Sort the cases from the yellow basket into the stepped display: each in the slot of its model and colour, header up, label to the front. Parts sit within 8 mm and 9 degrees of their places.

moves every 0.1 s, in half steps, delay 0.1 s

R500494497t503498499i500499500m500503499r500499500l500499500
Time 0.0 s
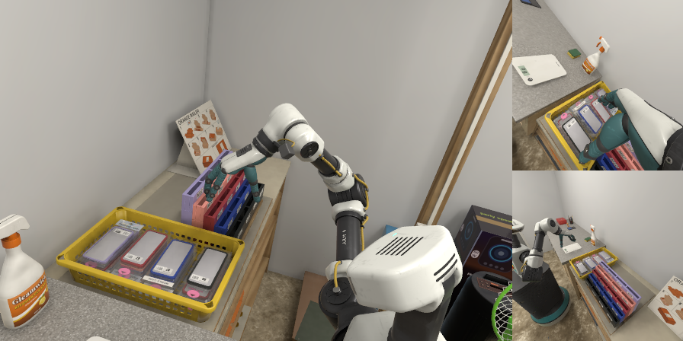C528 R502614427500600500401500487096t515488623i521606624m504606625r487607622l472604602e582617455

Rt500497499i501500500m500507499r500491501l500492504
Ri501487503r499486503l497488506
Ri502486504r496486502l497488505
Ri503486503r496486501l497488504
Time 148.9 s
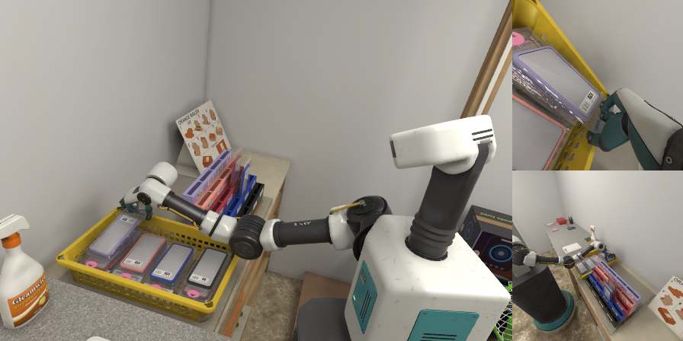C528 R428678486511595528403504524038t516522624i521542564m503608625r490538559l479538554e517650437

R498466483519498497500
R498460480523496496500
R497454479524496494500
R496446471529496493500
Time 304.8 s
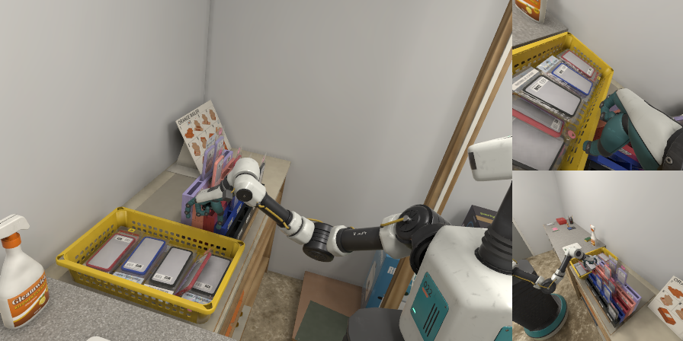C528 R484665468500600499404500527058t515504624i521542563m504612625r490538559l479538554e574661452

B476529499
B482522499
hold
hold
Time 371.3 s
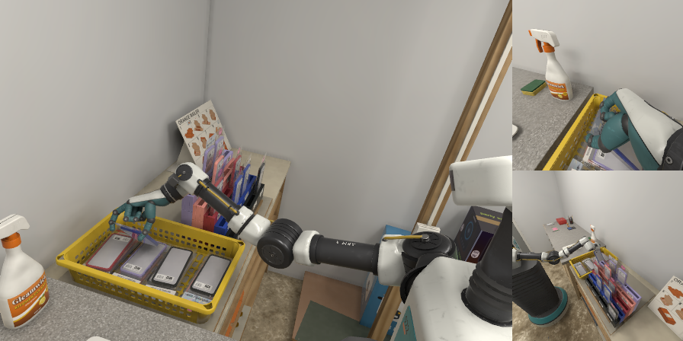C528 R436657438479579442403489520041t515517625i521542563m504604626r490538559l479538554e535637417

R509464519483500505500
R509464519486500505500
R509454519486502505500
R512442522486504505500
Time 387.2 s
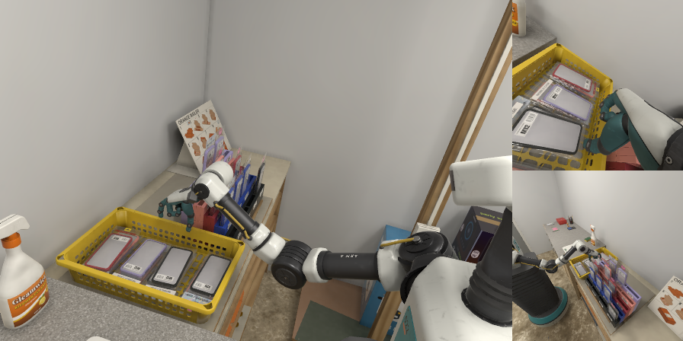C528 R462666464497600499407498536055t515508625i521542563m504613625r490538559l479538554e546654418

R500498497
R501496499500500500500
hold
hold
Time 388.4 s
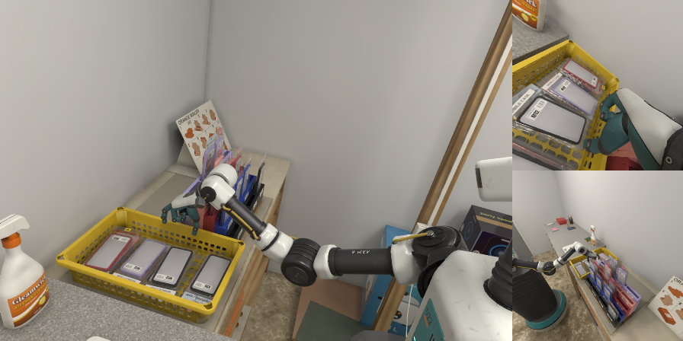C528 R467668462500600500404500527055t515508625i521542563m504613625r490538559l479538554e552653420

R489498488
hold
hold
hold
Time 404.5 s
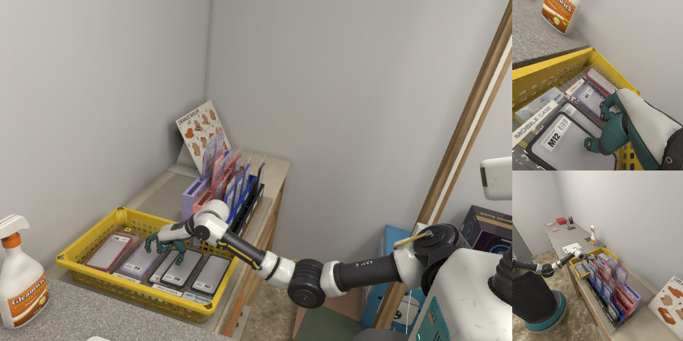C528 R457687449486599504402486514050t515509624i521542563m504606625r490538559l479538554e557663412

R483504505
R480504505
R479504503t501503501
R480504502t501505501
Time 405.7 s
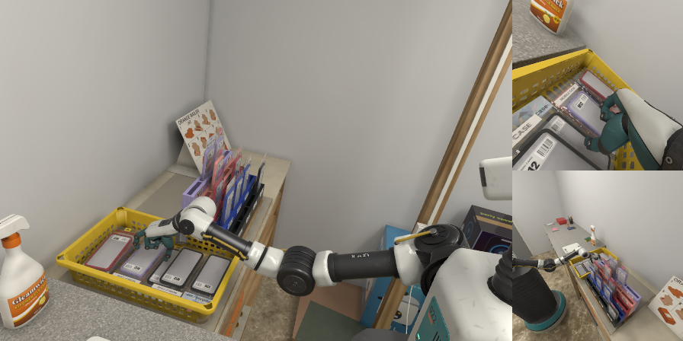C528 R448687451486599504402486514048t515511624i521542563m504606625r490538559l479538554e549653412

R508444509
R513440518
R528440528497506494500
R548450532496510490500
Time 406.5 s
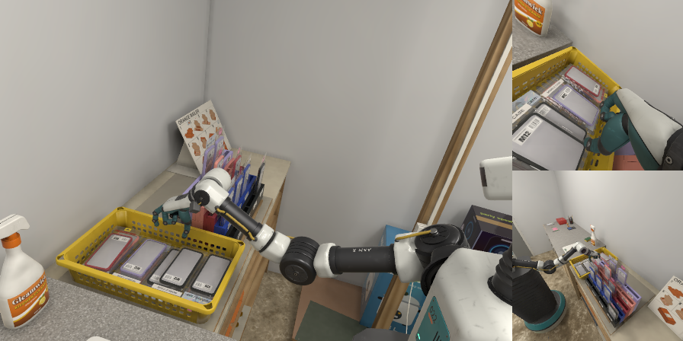C528 R461669461496600501403495524050t515509624i521542563m504606625r490538559l479538554e551651419

R524488508
R511492501500502497500
R503496497
hold
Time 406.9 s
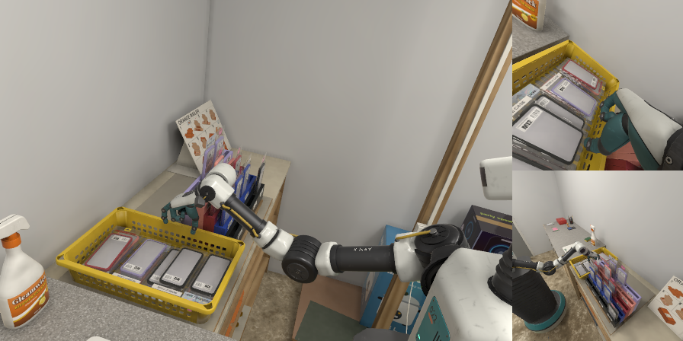C528 R466668463499600500404499527050t515509624i521542563m504606625r490538559l479538554e553651422

hold
hold
R510500481500498500500
R515508463500496500500
R522520443500492500500
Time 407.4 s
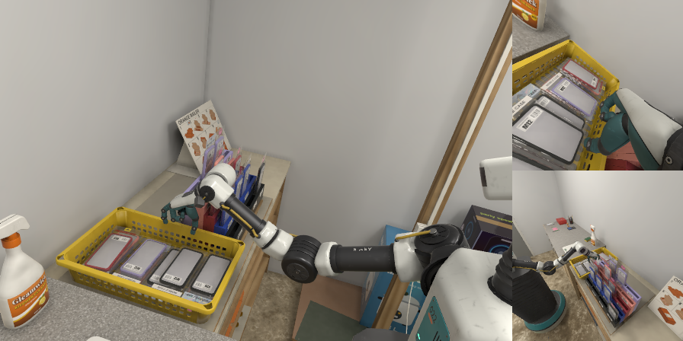C528 R466668462500600500404500526050t515509624i521542563m504606625r490538559l479538554e553652421

R524530433500490500500
R524546433500488500500
R520556442500488500500
R516556461500490500500
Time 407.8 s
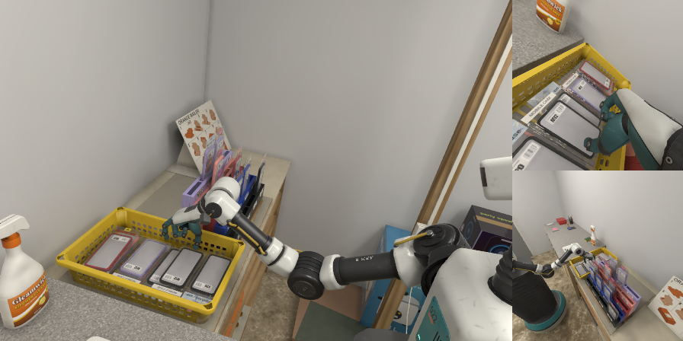C528 R470675450500600500402500520050t515509624i521542563m504606625r490538559l479538554e558662416

R510552478500492500500
R505540490
R503532495
R503518497
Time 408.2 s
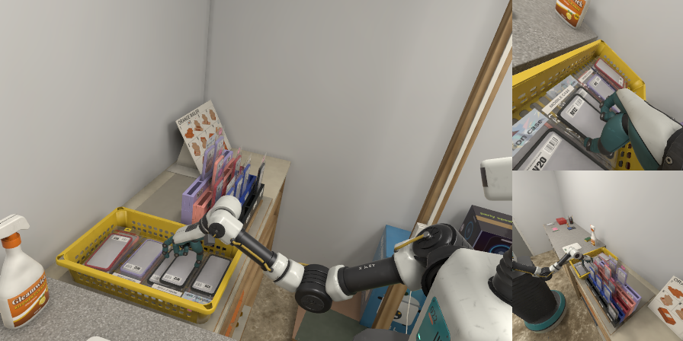C528 R472686445500600500401500515050t515509624i521542563m504606625r490538559l479538554e563668413

R501512499
R494504500
R487500501
R483498502t499498500
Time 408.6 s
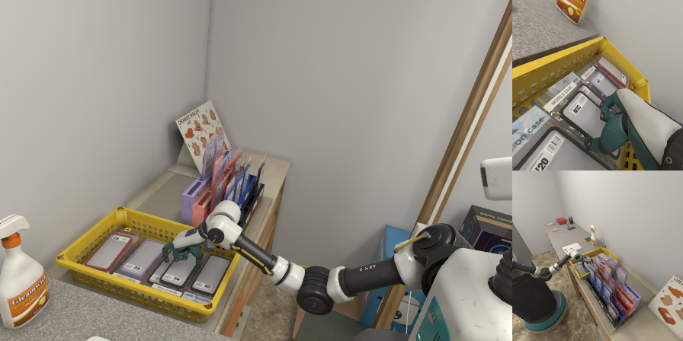C528 R472689445500600500401500515049t515510624i521542563m504606625r490538559l479538554e564669412

R481494503t500499500
R484494503
R484496503t500501500
R484496503t500502500
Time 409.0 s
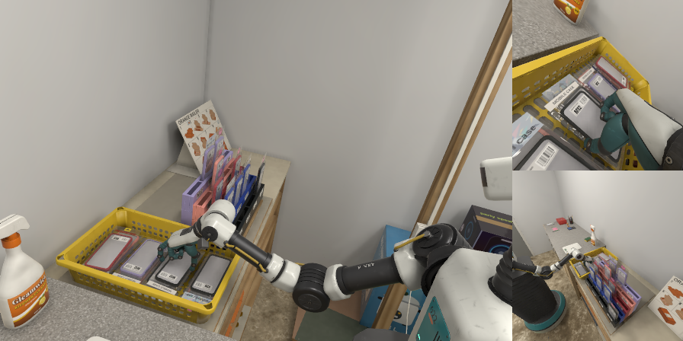C528 R468689446500600500401500515050t515509624i521542563m504606625r490538559l479538554e561666412

R483496502
Rt500503500
R499494499
R504486499
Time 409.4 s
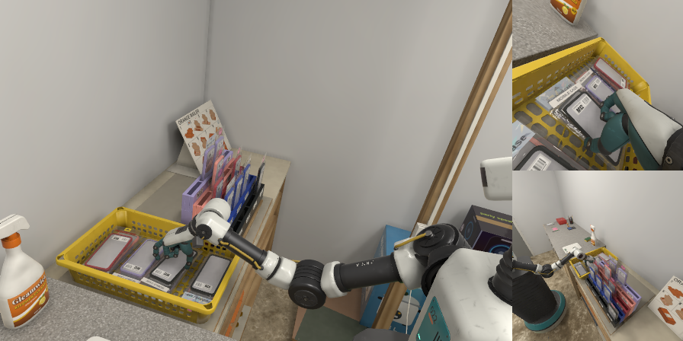C528 R465689446500600500401500515049t515510624i521542563m504606625r490538559l479538554e558663412

R504476499t500500501
R506464500t500499500
R505454503t500498500
R508440515
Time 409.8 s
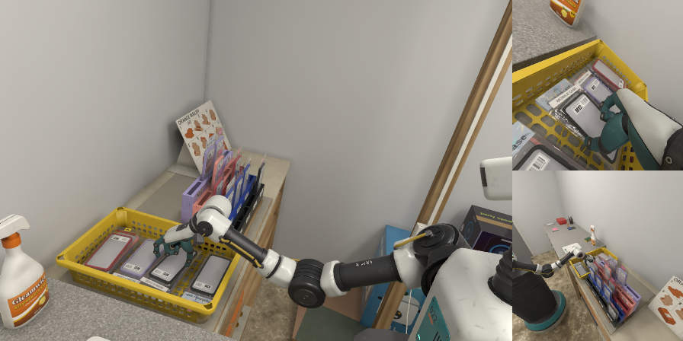C528 R465686447500600500401500515048t515511625i521542563m504606625r490538559l479538554e558663412

R508432527500502500500
R507436547500508500500
R505446560500514500500
R502458557499516499500
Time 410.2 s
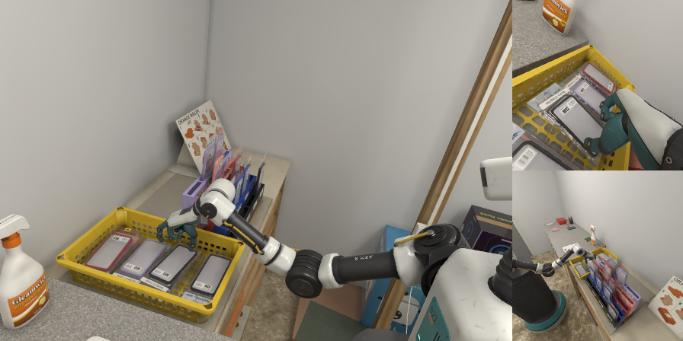C528 R466674453499600500401499517049t515510624i521542563m504606625r490538559l479538554e555658417

R502468544500514500500
R501480526
R502490509501504499500
hold
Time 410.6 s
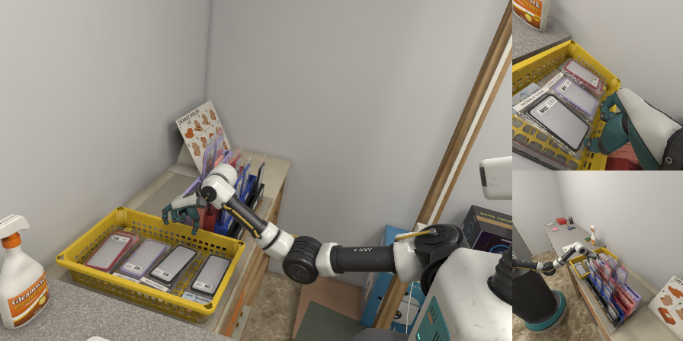C528 R466668462500600500403500526049t515510624i521542563m504606625r490538559l479538554e554652422

hold
hold
hold
R497498479
R492502461
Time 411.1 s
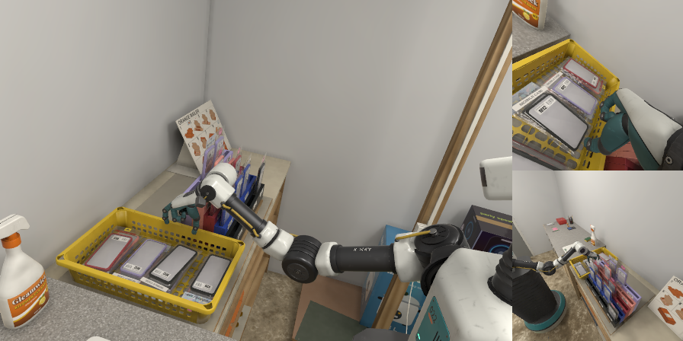C528 R467668463501600500404501526049t515510624i521542563m504606625r490538559l479538554e553652422

R486506440501502501500
R484508428
R481512413
R478516407500502500500
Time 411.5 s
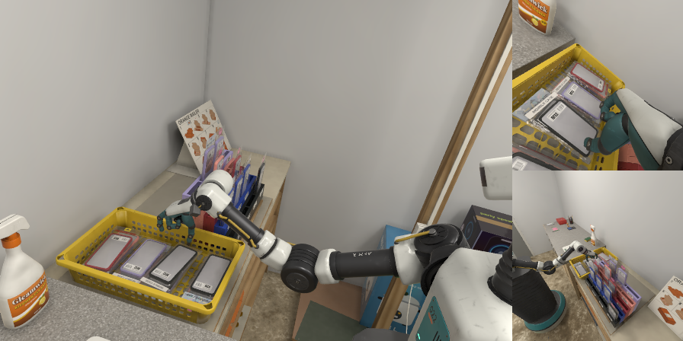C528 R464670452500600500404500527049t515509624i521542563m504606625r490538559l479538554e552655415

R476526404499504501500
R477532408
R482544422501504501500
R488554441
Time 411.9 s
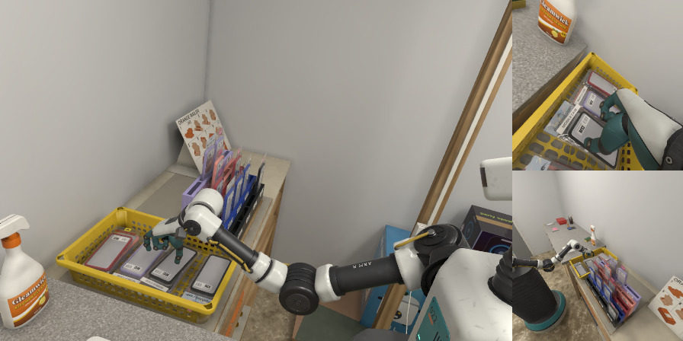C528 R459675434499600500404499529049t515509624i521542563m504606625r490538559l479538554e550659401

R493556466
R498550486
R501536499
R503526500
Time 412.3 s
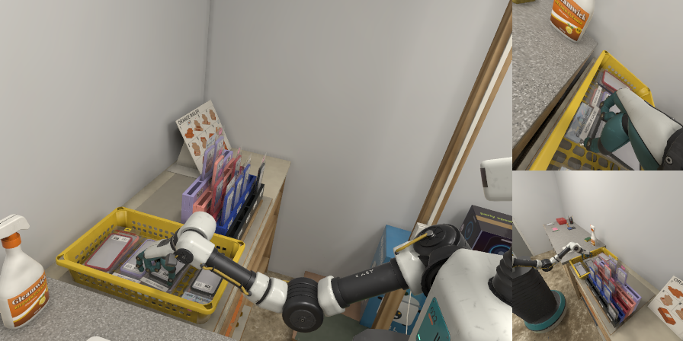C528 R457686426499600501405499530049t515509624i521542563m504606625r490538559l479538554e552663394

R501512499
R502506496
hold
hold
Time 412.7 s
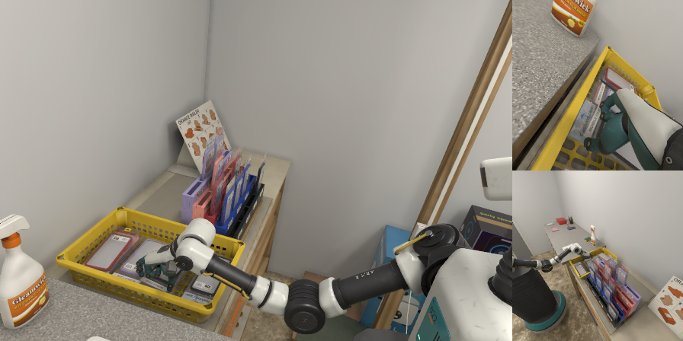C528 R457690426499600501405499530049t515509624i521542563m504606625r490538559l479538554e553664394

Rm501501501
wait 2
Rt500505500m500492501
Rm499489501
Rt500506500m499489501
Rt500508499m498489500
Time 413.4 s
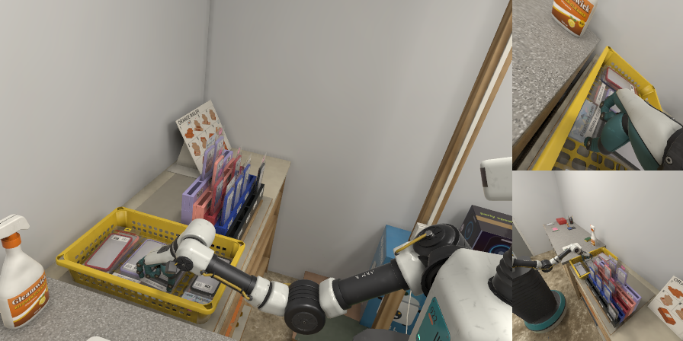C528 R457690426499600501405499530046t515511625i521542563m504602626r490538559l479538554e553664394

Rt500509499m499489500
Rt500510499
Rt500511499
Rt500512499
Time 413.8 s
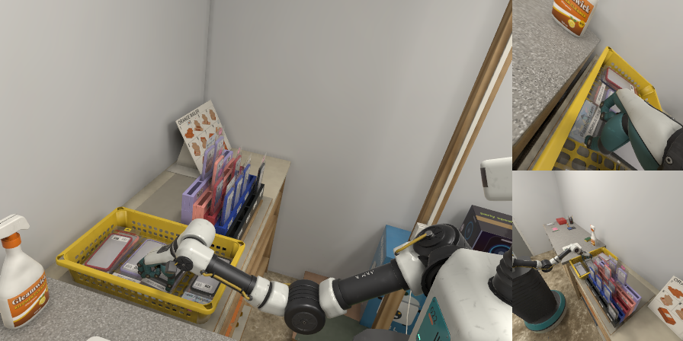C528 R457690426499600501405499530042t515513624i521542563m502599626r490538559l479538554e553664394

Rt500514499
hold
hold
R501498499
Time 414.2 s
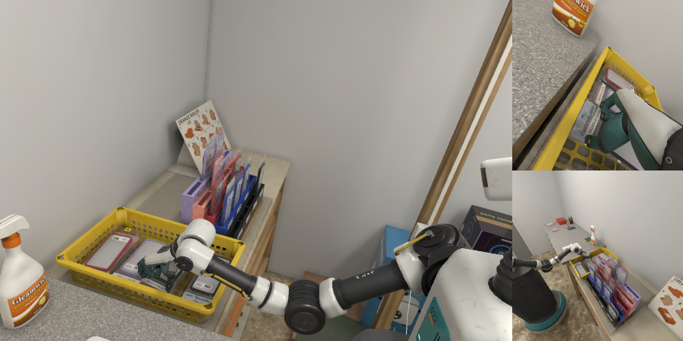C528 R457690426499600501405499530041t515514625i521542563m502600626r490538559l479538554e553664394

hold
R503494500496500501500
R503484500493500504500
R506474500487500506500
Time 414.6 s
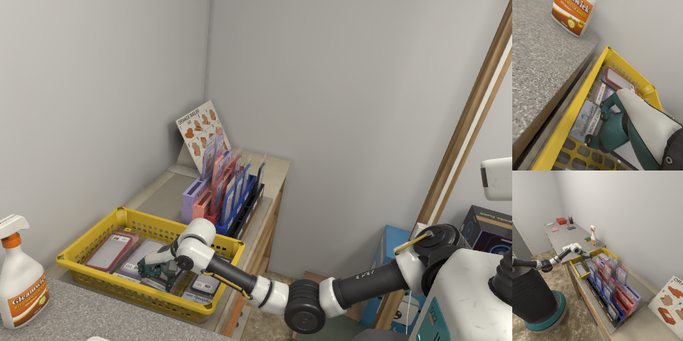C528 R457690426498600499405499530041t515515625i521542563m502600626r490538559l479538554e553664394

R510462499481496509500t500499499
R514456495475492509500t499499499
R519454491475488509500t499498499
R521458484475486509500t499503499
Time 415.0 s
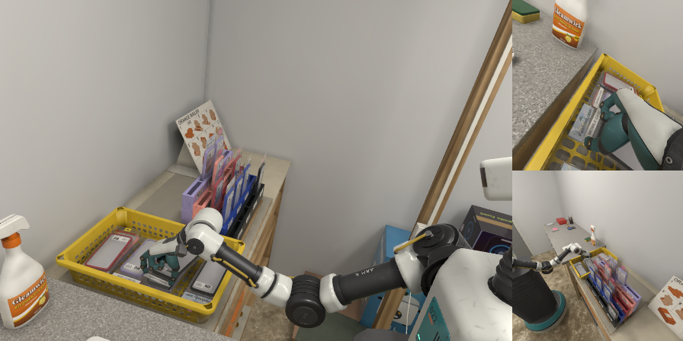C528 R458683426493599485404497527044t515510624i521542563m502596626r490538559l479538554e554665399

R520462477477486507500t499509500
R512474468486488505500t499514500m500493500
R502490460497492500500
R498502464
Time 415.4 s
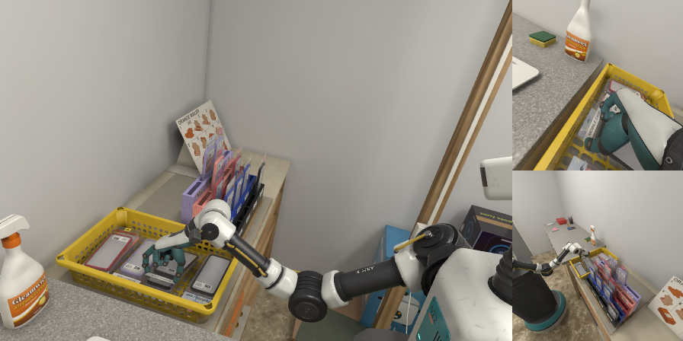C528 R461678421491596472402496519044t514511624i521542563m502596627r490538559l479538554e557666404

R497502479t502506500
R500498494503500500500t503509499
Rt503510499
Rt502512499
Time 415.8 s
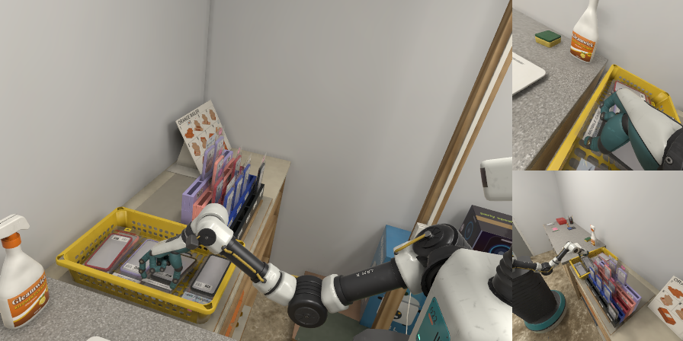C528 R461678417492596474402496518043t516511625i521542563m502597627r490538559l479538554e556666400

R501498499t500498500m500507500
Rt498490500m500511499
Rt497487499
Rm501511498
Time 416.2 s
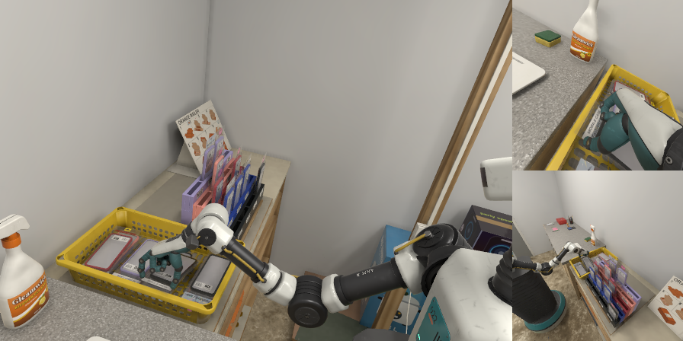C528 R461678417492596474402496518051t516507625i521542563m502604626r490538559l479538554e556666400

Rt499499499m501509498
Rt500503500m502507498
Rt501504500m501503499
Rt501503501m501501500
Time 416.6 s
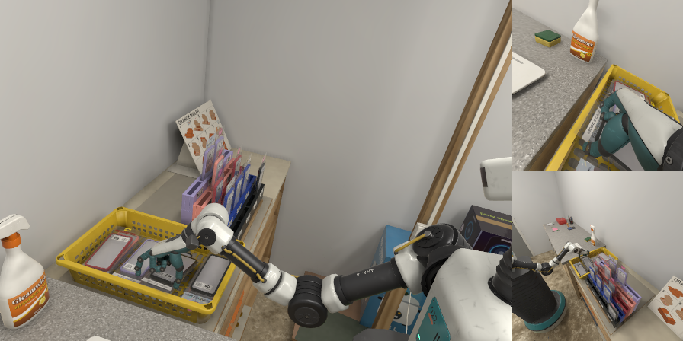C528 R461678417492596474402496518060t515503624i521542563m503615624r490538559l479538554e556666400

hold
hold
R503496495506500497500
R503498492510500496500
R501500489517500495500
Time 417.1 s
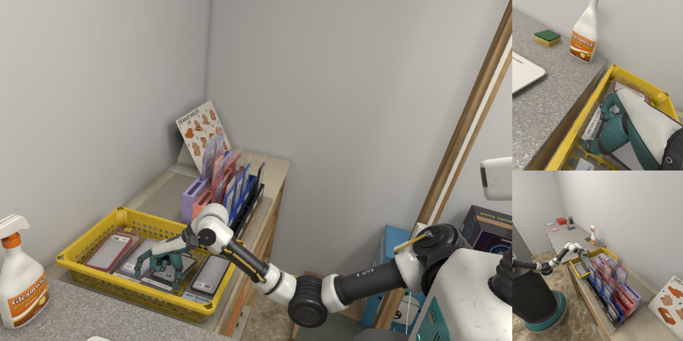C528 R461678417492597475402497518058t515505625i521542563m504615624r490538559l479538554e556666400

R501500489519500494500
R501500489520500495500
R502500490520500495500
R502502490520500493500
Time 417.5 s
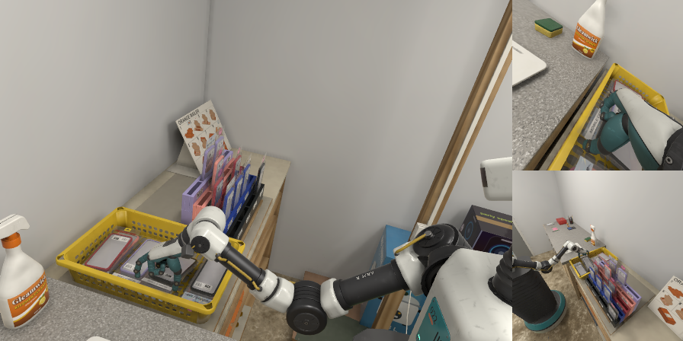C528 R461679416496599487402498518058t515505625i521542563m504615624r490538559l479538554e554665394

R501502489519500494500
R500512492514500495500
R503522495
R503516497
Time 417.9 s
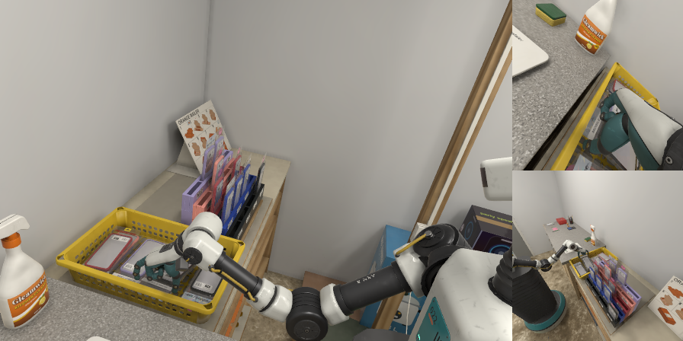C528 R461681415500600499402500517058t515505625i521542563m504615624r490538559l479538554e553665388

hold
hold
hold
Rt500508499m500494501
Rt500510500m500491502
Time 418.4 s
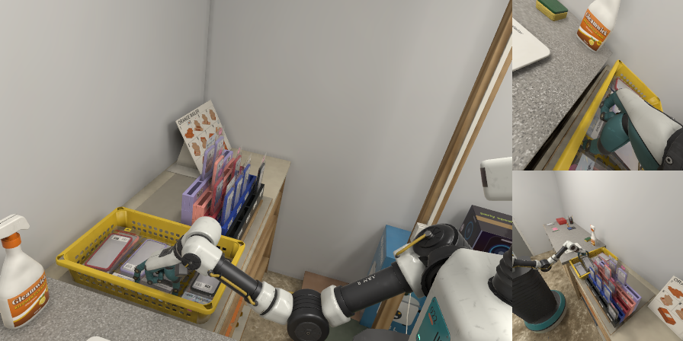C528 R461683415500600500402500518058t515505625i521542563m504615624r490538559l479538554e554665388

Rm500491502
Rm500491502
Rt499505500m500491501
Rt499507499m500491501
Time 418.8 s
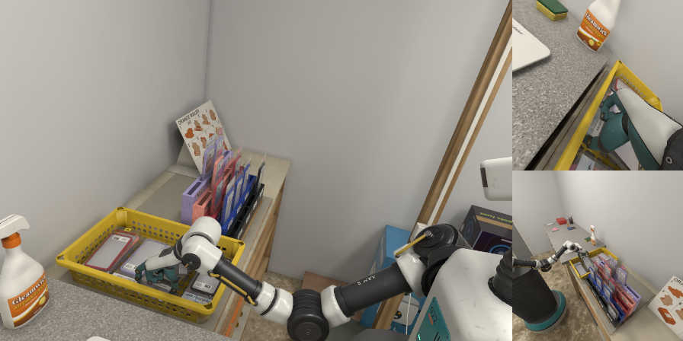C528 R461683415500600500402500518047t516513625i521542563m504607626r490538559l479538554e554665388

Rt498510498m500491501
Rt498512498m501491501
Rt499513498
hold
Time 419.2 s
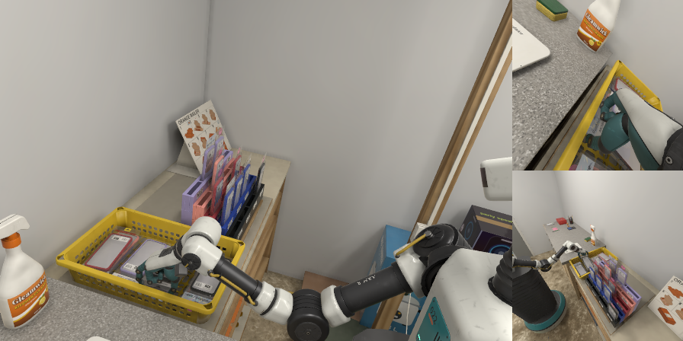C528 R461683415500600500402500518041t514517624i521542563m503604626r490538559l479538554e554665388

hold
R503492500499498501500
R501486501497498503500
R503476506493500504500
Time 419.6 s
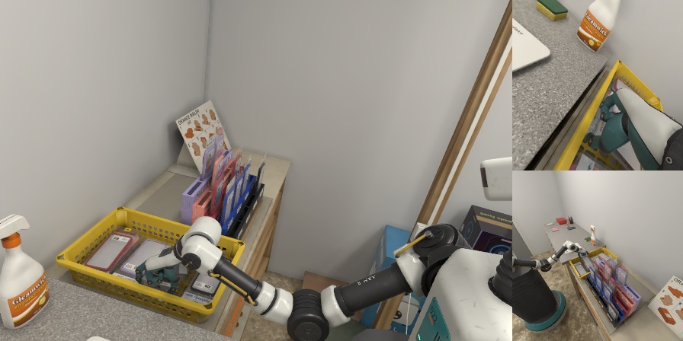C528 R461683415500600499401500517040t514519623i521542563m504604626r490538559l479538554e554666388

R502470509486500505500
R505464514478500509500
R506462516475500511500
R509460519472500514500
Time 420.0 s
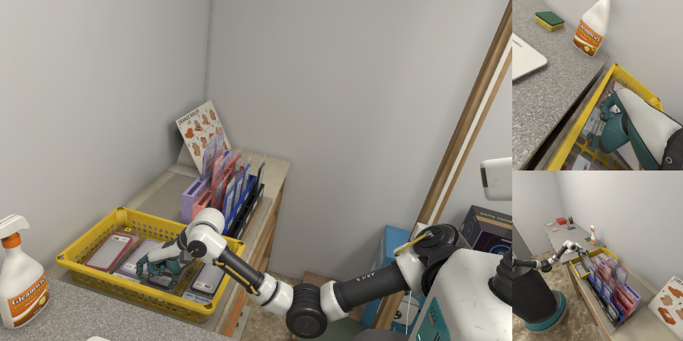C528 R461678417496599490401498517040t514519623i521542563m504604626r490538559l479538554e554665393

R507460520468500515500
R509458525465500515500
R510454529464500516500
R511452530462502515500
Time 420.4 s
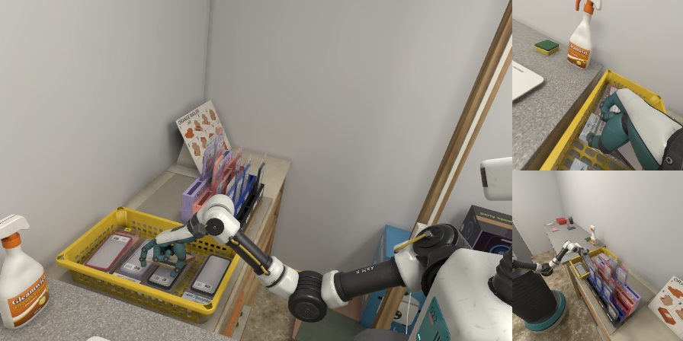C528 R462671421486594469402492518040t514519623i521542563m504604626r490538559l479538554e557666406

R511452533462502515500
R511452533464500514500
R512452532467500511500
R511456528470500508500
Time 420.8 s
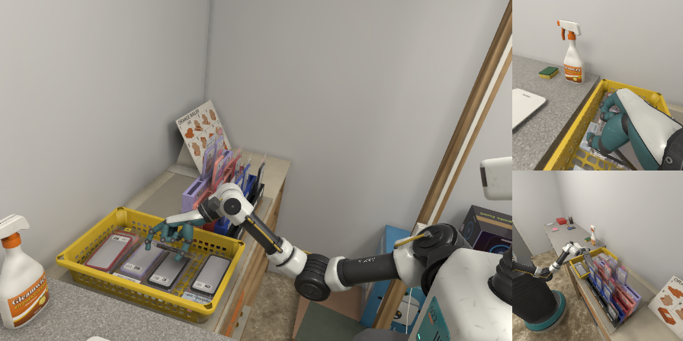C528 R463661427477582447403487522040t514519623i521542563m504604626r490538559l479538554e564664421

R509462525474500507500
R507466520478500506500
R506468516483500505500
R508464517486502505500
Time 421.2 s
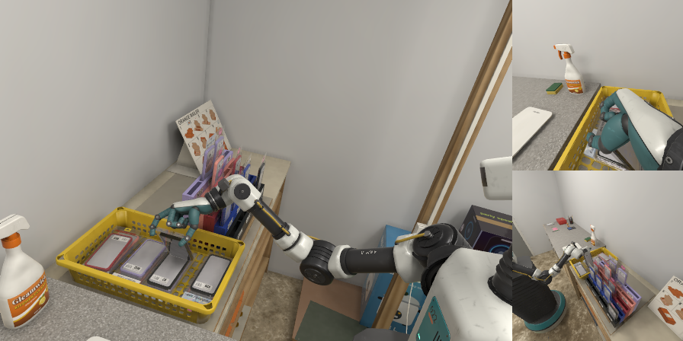C528 R465653432473569433404486524040t514519623i521542563m504604626r490538559l479538554e568660431

R509456519486502505500
R514442522483506505500
R517434525483512505500
R523430525486520505500
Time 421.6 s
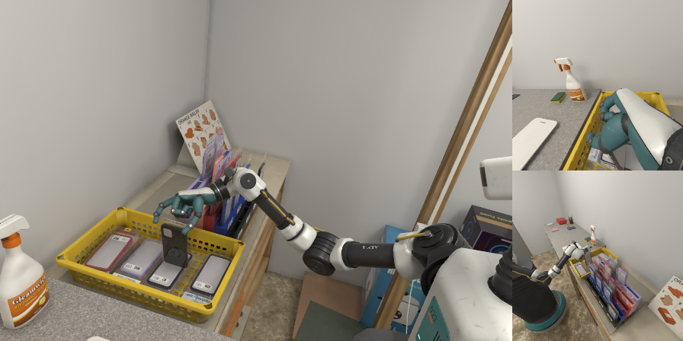C528 R466645436470560426405486528040t514519623i521542563m504605626r490538559l479538554e571657437

R530434524490528504500
R536442522493534501500
R539452519496538501500
R539464516499540501500
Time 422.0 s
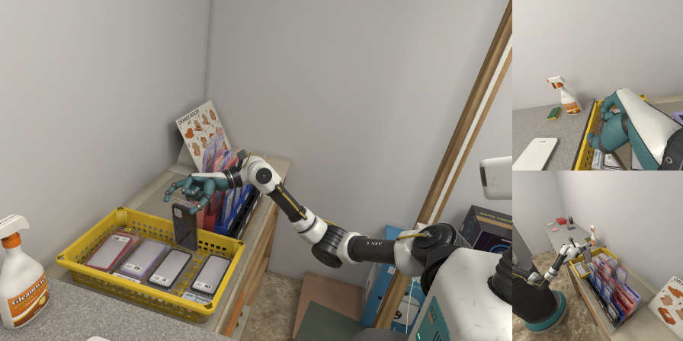C528 R471632442455553428412487546040t514519623i521542563m504604626r490538559l479538554e579655443

R539474514499540501500
R542478514500540503500
R542482514501540501500
R545484514501540501500
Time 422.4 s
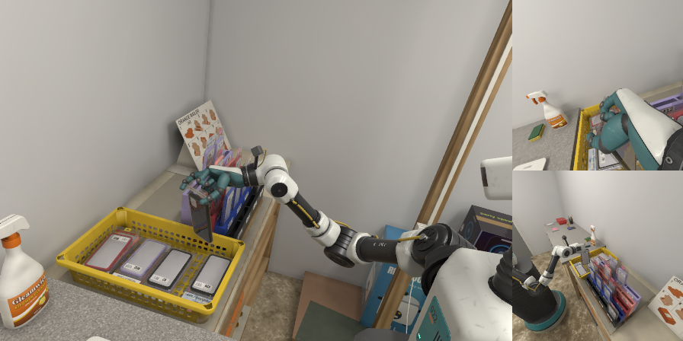C528 R478626446436552444428487569040t514519623i521542563m504604626r490538559l479538554e589657446

R546486515500540503500
R549488518500540506500
R550492520501540507500
R550494523501540507500
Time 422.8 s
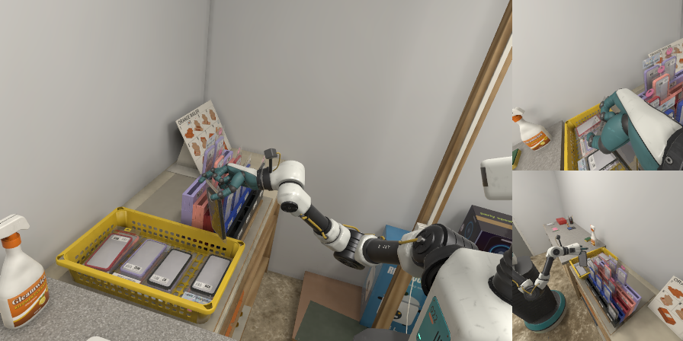C528 R487624451422551464451485586040t514519623i521542563m504604626r490538559l479538554e596660447

R548496527501540507500
R543500534502540509500
R539502540502538511500
R534506550504538513500
